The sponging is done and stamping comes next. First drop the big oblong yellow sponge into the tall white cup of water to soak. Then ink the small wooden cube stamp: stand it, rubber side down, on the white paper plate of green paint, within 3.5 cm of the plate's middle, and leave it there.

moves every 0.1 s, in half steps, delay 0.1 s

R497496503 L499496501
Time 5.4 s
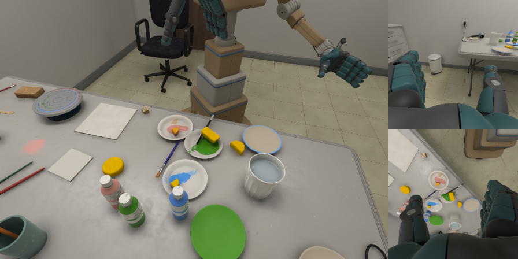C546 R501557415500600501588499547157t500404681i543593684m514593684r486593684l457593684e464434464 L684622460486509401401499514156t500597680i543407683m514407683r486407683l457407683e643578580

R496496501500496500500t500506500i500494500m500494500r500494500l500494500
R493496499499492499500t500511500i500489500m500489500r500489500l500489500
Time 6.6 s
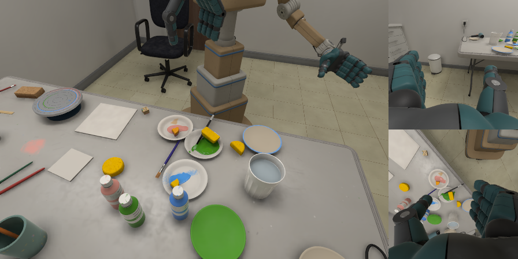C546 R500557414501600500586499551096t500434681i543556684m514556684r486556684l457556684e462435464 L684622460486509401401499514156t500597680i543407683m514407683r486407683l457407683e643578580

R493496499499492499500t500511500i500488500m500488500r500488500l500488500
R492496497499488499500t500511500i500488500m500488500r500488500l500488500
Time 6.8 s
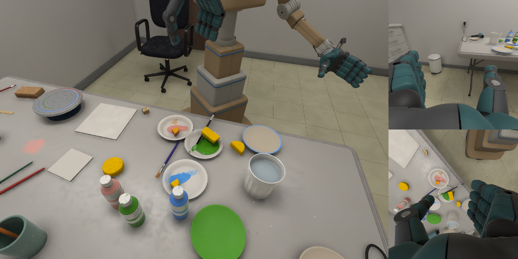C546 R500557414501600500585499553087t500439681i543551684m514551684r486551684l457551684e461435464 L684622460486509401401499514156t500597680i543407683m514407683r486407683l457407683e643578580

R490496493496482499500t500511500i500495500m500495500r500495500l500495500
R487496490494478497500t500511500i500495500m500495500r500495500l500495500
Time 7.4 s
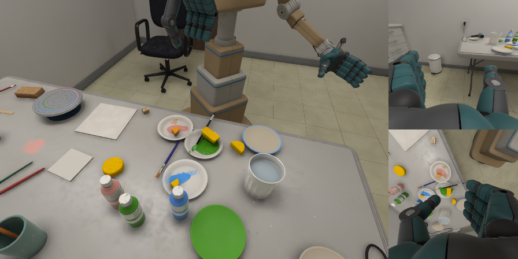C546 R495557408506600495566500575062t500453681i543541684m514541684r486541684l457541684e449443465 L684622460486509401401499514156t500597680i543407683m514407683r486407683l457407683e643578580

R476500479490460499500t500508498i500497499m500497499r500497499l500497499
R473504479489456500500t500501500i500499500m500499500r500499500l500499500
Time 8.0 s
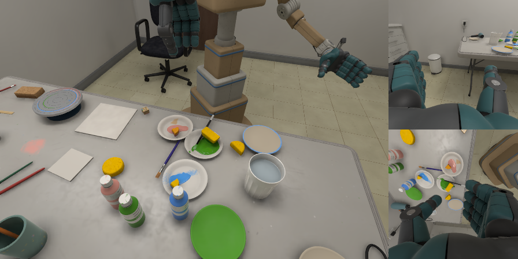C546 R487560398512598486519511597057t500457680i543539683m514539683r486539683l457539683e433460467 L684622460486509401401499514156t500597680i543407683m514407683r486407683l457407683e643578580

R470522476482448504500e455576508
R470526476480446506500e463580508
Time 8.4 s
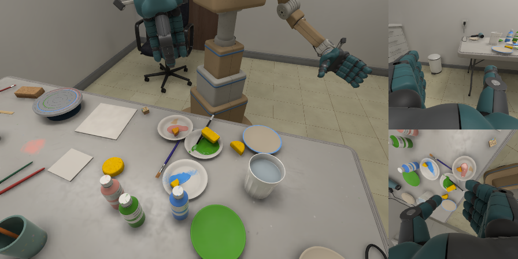C546 R481567391516596479478524595057t500457680i543539683m514539683r486539683l457539683e424477469 L684621460486509401401499514156t500597680i543407683m514407683r486407683l457407683e643578580

R479542479480448511500
R485546479479448513500
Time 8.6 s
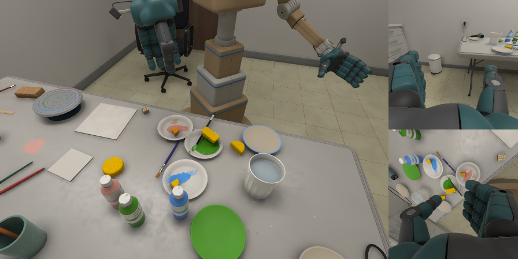C546 R480571389517596476464528589057t500457680i543539683m514539683r486539683l457539683e422483469 L684622460486509401401499514156t500597680i543407683m514407683r486407683l457407683e643578580

R489548480480448514500
R496554482482448515500
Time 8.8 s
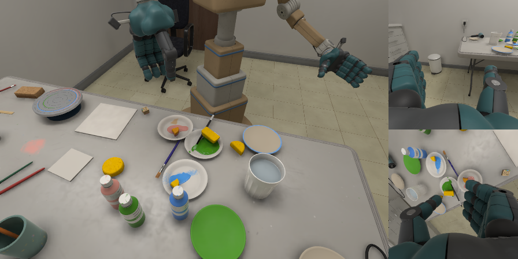C546 R478578385518594472441533573057t500457680i543539683m514539683r486539683l457539683e420499471 L684622460486509401401499514156t500597680i543407683m514407683r486407683l457407683e643578580

R503556483483450517500
R509558486483450520500
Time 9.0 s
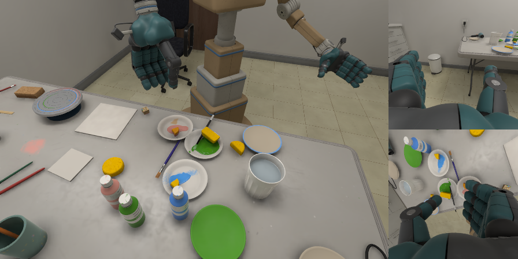C546 R478584383518593469426533558057t500457680i543539683m514539683r486539683l457539683e420512472 L684622460486509401401499514156t500597680i543407683m514407683r486407683l457407683e643578580

R516556487484450521500
R521556490487452521500
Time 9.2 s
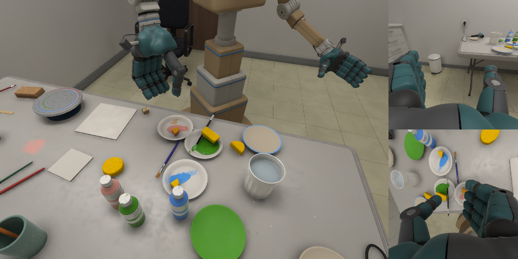C546 R479591381517593467414530540057t500457680i543539683m514539683r486539683l457539683e423523472 L684622460486509401401499514156t500597680i543407683m514407683r486407683l457407683e643578580

R530554493487452521500
R535552493490454521500
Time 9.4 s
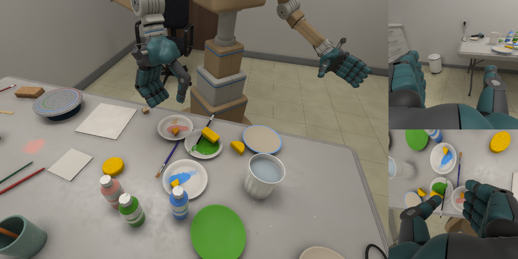C546 R482598380516593466406524522057t500457680i543539683m514539683r486539683l457539683e427534472 L684622460486509401401499514156t500597680i543407683m514407683r486407683l457407683e643578580

R541548496491456523500
R547542496493456521500
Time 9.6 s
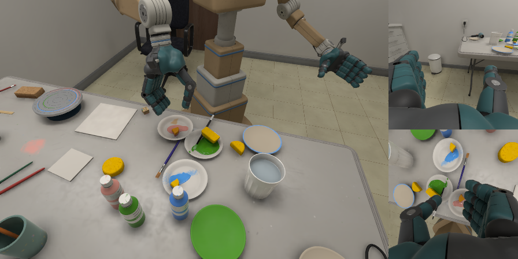C546 R485602379515593466402519509057t500457680i543539683m514539683r486539683l457539683e430539472 L684622460486509401401499513156t500597680i543407683m514407683r486407683l457407683e643578580

R550538499494458520500
R551536503494460520500
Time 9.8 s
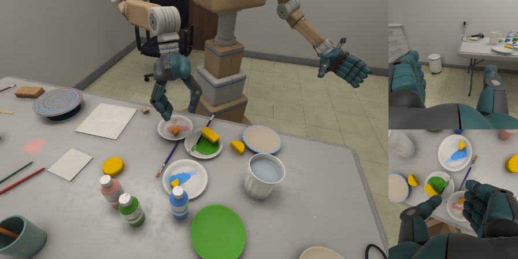C546 R491608378513593466401509488057t500457680i543539683m514539683r486539683l457539683e440552472 L684622460486509401401499513156t500597680i543407683m514407683r486407683l457407683e643578580

R552532505496462518500
R554528506498464518500
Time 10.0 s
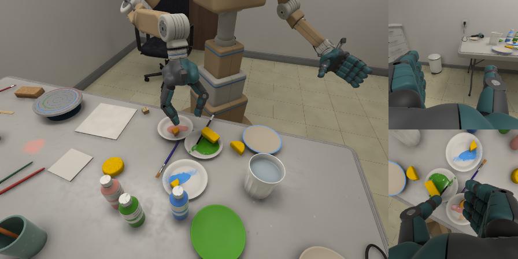C546 R497612378511593466404502473057t500457680i543539683m514539683r486539683l457539683e447558472 L684622460486509401401499513156t500597680i543407683m514407683r486407683l457407683e643578580

R552524507500466517500
R548520509500470514500
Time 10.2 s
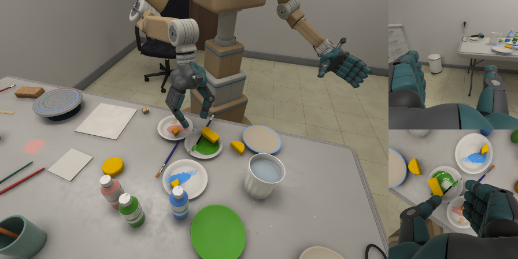C546 R502616379510594467408496460057t500457680i543539683m514539683r486539683l457539683e454563471 L684622460486509401401499513156t500597680i543407683m514407683r486407683l457407683e643578580

R547516510499472513500
R542512509500476511500
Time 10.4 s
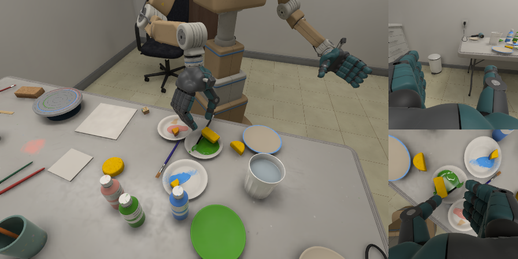C546 R507618380509594468414491450057t500457680i543539683m514539683r486539683l457539683e460567471 L684622460486509401401499513156t500597680i543407683m514407683r486407683l457407683e643578580

R538508507501478510500
R534506509500482508500
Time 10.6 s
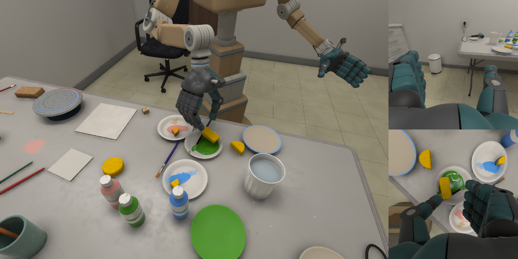C546 R512619380508595469419488443057t500457680i543539683m514539683r486539683l457539683e465570471 L684622460486509401401499513156t500597680i543407683m514407683r486407683l457407683e643578580

R525506509500486506500
R521502507500488503500
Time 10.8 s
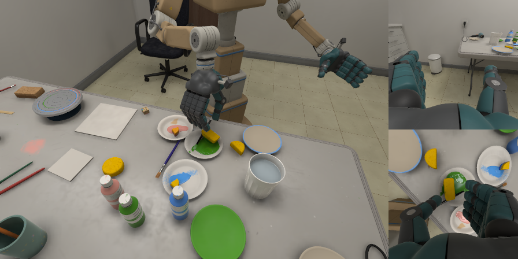C546 R515620381507595469422486439057t500457680i543539683m514539683r486539683l457539683e468571471 L684622460486509401401499514156t500597680i543407683m514407683r486407683l457407683e643578580

R513500504500492503500
R506498503
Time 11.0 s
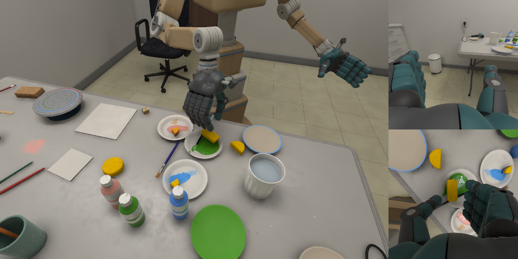C546 R516621381507595470425485436057t500457680i543539683m514539683r486539683l457539683e470572471 L684622460486509401401499514156t500597680i543407683m514407683r486407683l457407683e643578580

hold
R500498503500500500500
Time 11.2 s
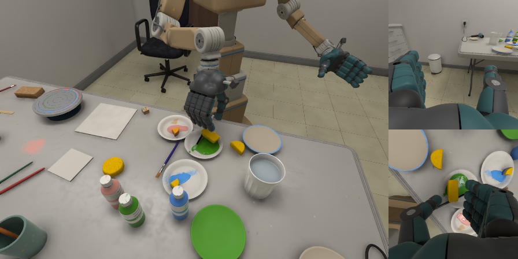C546 R517621382507595470425485436057t500457680i543539683m514539683r486539683l457539683e470572471 L684622460486509401401499514156t500597680i543407683m514407683r486407683l457407683e643578580

hold
hold
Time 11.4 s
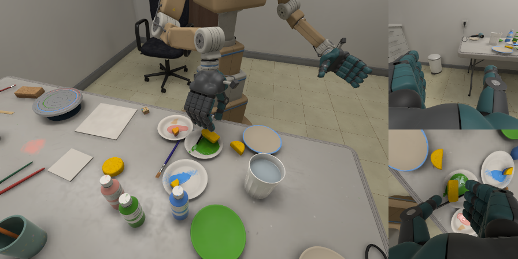C546 R517621382507595470425485436057t500457680i543539683m514539683r486539683l457539683e470572471 L684622460486509401401499514156t500597680i543407683m514407683r486407683l457407683e643578580

hold
hold
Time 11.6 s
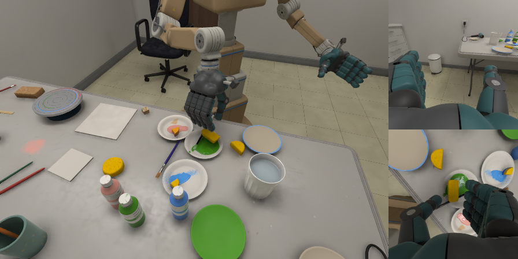C546 R517621382507595470425485436057t500457680i543539683m514539683r486539683l457539683e470572471 L684622460486509401401499514156t500597680i543407683m514407683r486407683l457407683e643578580

R497494503
hold
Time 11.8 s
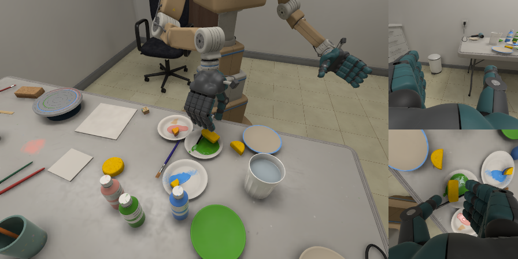C546 R517621382507595470425485436057t500457680i543539683m514539683r486539683l457539683e470572471 L684622460486509401401499514156t500597680i543407683m514407683r486407683l457407683e643578580

hold
hold
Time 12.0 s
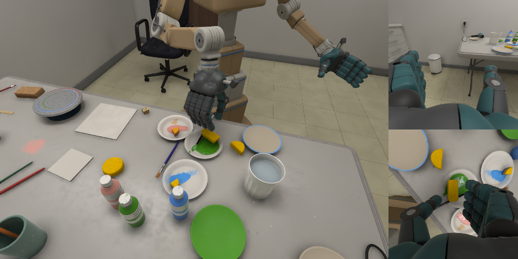C546 R517621382507595470425485436057t500457680i543539683m514539683r486539683l457539683e470572472 L684622460486509401401499514156t500597680i543407683m514407683r486407683l457407683e643578580

R500506497503500500500
R501518493504500499500
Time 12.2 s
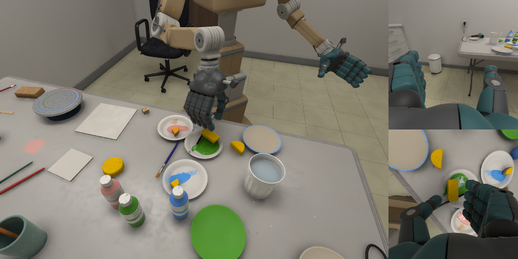C546 R516621382507595470425485436057t500457680i543539683m514539683r486539683l457539683e470572471 L684622460486509401401499514156t500597680i543407683m514407683r486407683l457407683e643578580

R503526483509500497500
R504530476511500497500t500503500i500497500m500497500r500497500l500497500
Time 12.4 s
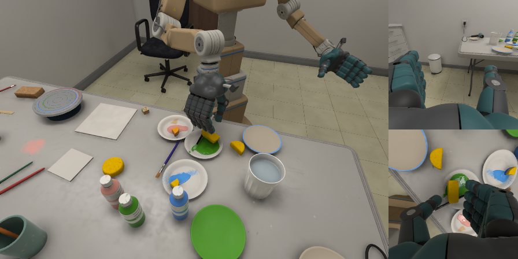C546 R517625380507596474425488435057t500457680i543539683m514539683r486539683l457539683e472572469 L684622460486509401401499514156t500597680i543407683m514407683r486407683l457407683e643578580

R504534482510500499500t500508500i500492500m500492500r500492500l500492500
R503536492507500499500t500512500i500488500m500488500r500488500l500488500
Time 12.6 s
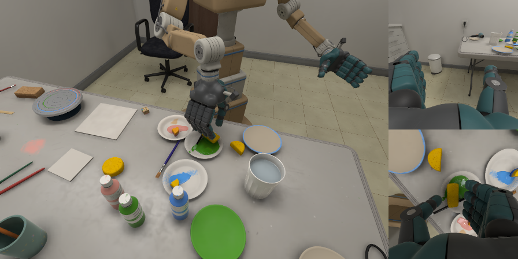C546 R517629377508597478425491435052t500459680i543536683m514536683r486536683l457536683e475571466 L684622460486509401401499514156t500597680i543407683m514407683r486407683l457407683e643578580

R499530499501500499500t500512500i500488500m500488500r500488500l500488500
R499524501t500512500i500490500m500490500r500490500l500490500
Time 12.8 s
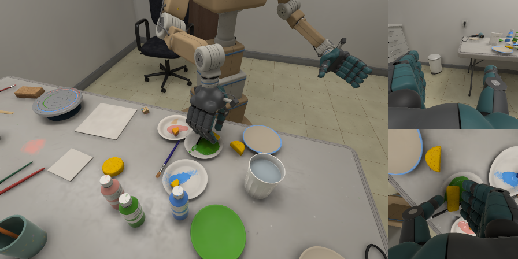C546 R518633376509597479425493435037t500465680i543528684m514528684r486528684l457528684e477571465 L684622460486509401401499514156t500597680i543407683m514407683r486407683l457407683e643578581

R499512504t500505500i500495500m500495500r500495500l500495500
R500502503t500505500i500496500m500496500r500496500l500496500
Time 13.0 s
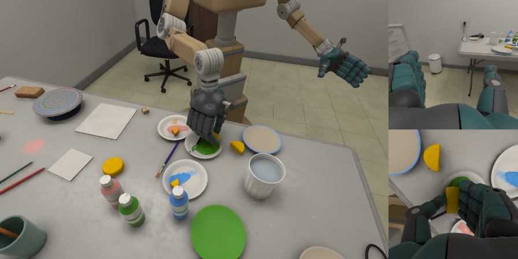C546 R518635377509597479425492435028t500470680i543524684m514524684r486524684l457524684e477571466 L684622460486509401401499514156t500597680i543407683m514407683r486407683l457407683e643578581

Rt500504499i500498500m500498500r500498500l500498500
Rt500512497i500495499m500495499r500495499l500495499
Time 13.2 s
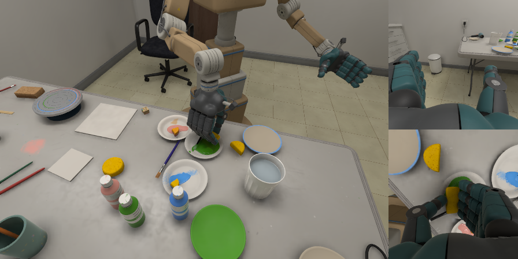C546 R518635377509597479425492435026t500471680i543523684m514523684r486523684l457523684e477571466 L684622460486509401401499514156t500597680i543407683m514407683r486407683l457407683e643578581

Rt500518494i500492498m500492498r500492498l500492498
Rt500515495i500493498m500493498r500493498l500493498
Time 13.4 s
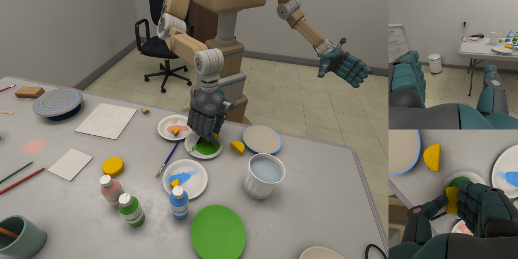C546 R518635377509597479425492435018t500477679i543521683m514521683r486521683l457521683e477571466 L684622460486509401401499514156t500597680i543407683m514407683r486407683l457407683e643578580

Rt500510497
Rt500504500i500497500m500497500r500497500l500497500
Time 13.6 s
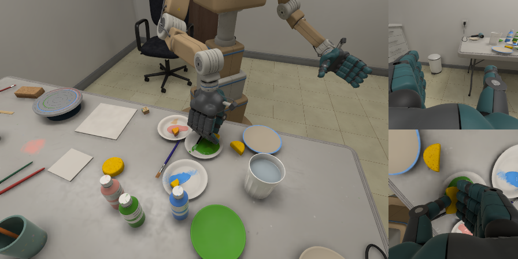C546 R518635377509597478425492435012t500481678i543518683m514518683r486518683l457518683e477571466 L684622460486509401401499514156t500597680i543407683m514407683r486407683l457407683e643578580

Rt500500501i500499500m500499500r500499500l500499500
R499492501t500498501
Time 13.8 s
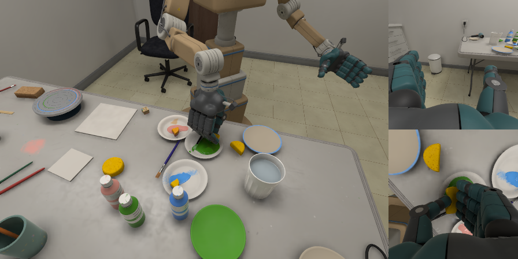C546 R518635377509597478425492435013t500480679i543518683m514518683r486518683l457518683e477571466 L684622460486509401401499514156t500597680i543407683m514407683r486407683l457407683e643578580

R500472500500502500500i500499500m500499500r500499500l500499500
R503448497499506499500t500499500
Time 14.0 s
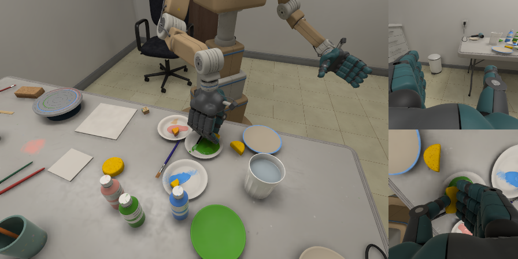C546 R517634377508597479425492435015t500478679i543518683m514518683r486518683l457518683e477571466 L684622460486509401401499514156t500597680i543407683m514407683r486407683l457407683e643578580

R510428487496516496500
R516422479493528496500i500499500m500499500r500499500l500499500
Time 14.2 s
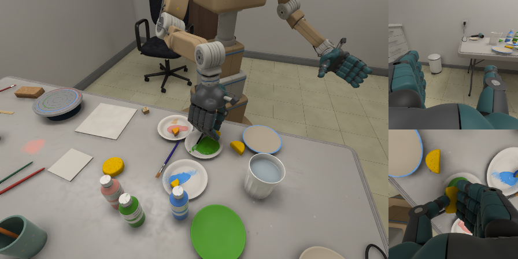C546 R519625375509597477421492439016t500476680i543519683m514519683r486519683l457519683e475570464 L684622460486509401401499514156t500597680i543407683m514407683r486407683l457407683e643578580

R521424470492534494500t500500501
R529432463490534493500
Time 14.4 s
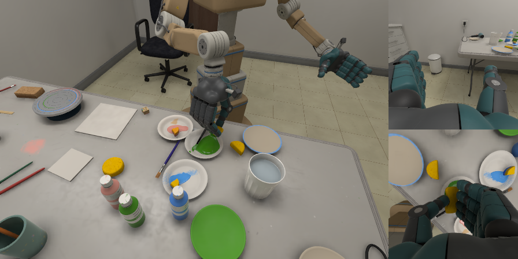C546 R521617372507596472413492450017t500476680i543519683m514519683r486519683l457519683e477568462 L684622460486509401401499514156t500597680i543407683m514407683r486407683l457407683e643578580

R530442459492534491500
R533450456494534489500
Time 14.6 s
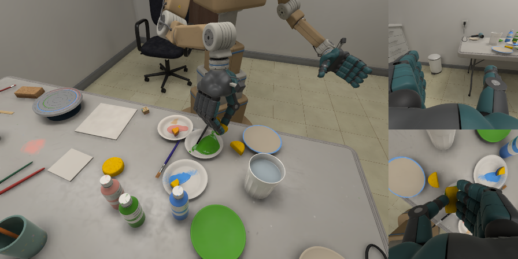C546 R524611367506595469408494462019t500474681i543519684m514519684r486519684l457519684e480567458 L684622460486509401401499514156t500597680i543407683m514407683r486407683l457407683e643578580

R533456454496534487500t500502499
R536460451497534486500
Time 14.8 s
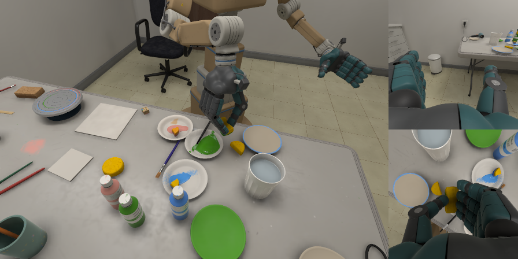C546 R528607362507594467403498475019t500474681i543519684m514519684r486519684l457519684e484564454 L684622460486509401401499514156t500597680i543407683m514407683r486407683l457407683e643578581

R536466451500532486500
R537470449500532486500
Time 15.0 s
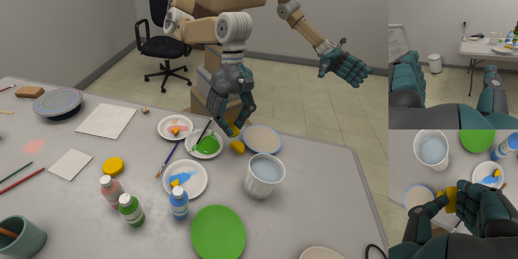C546 R532603356508594466401503488019t500474681i543519684m514519684r486519684l457519684e489561449 L684622460486509401401499514156t500597680i543407683m514407683r486407683l457407683e643578581

R538474448499534484500
R539476445499534484500
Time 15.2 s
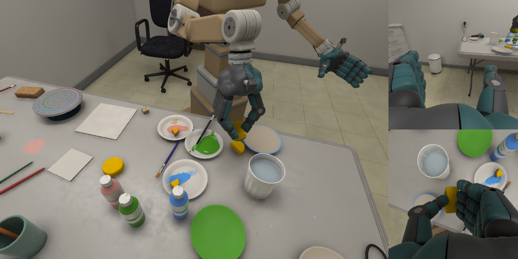C546 R536601350509593465400509501019t500474681i543519684m514519684r486519684l457519684e494557445 L684622460486509401401499514156t500597680i543407683m514407683r486407683l457407683e643578581

R539482445499532484500
R543486441499532484500
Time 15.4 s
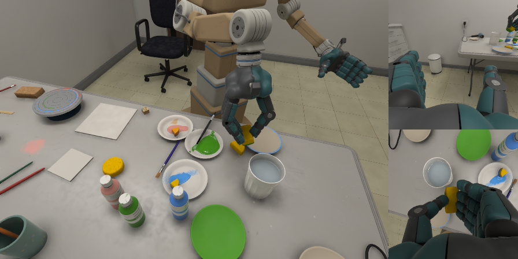C546 R541599343510593465402515513019t500474681i543519684m514519684r486519684l457519684e499552441 L684622460486509401401499513156t500597680i543407683m514407683r486407683l457407683e643578581

R544492439497532486500
R546498438497530486500
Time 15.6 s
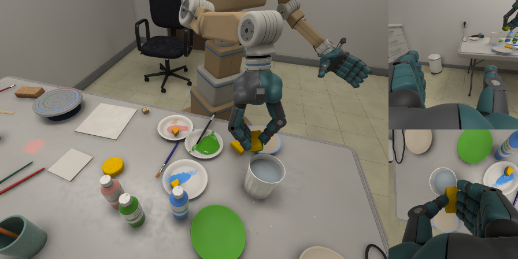C546 R545599338510593464404519522019t500474681i543519684m514519684r486519684l457519684e502549438 L684622460486509401401499513156t500597680i543407683m514407683r486407683l457407683e643578581

R537506449499524487500
R527510462497518491500
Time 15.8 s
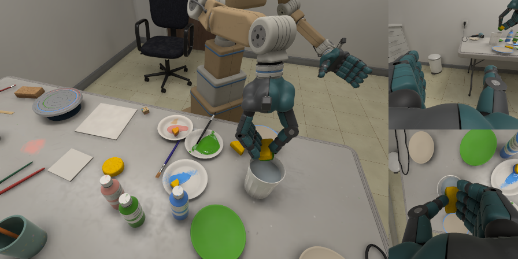C546 R550600330511592463410525535019t500474681i543519684m514519684r486519684l457519684e513537432 L684622460486509401401499513156t500597680i543407683m514407683r486407683l457407683e643578581

R514506480
R503498497499502499500
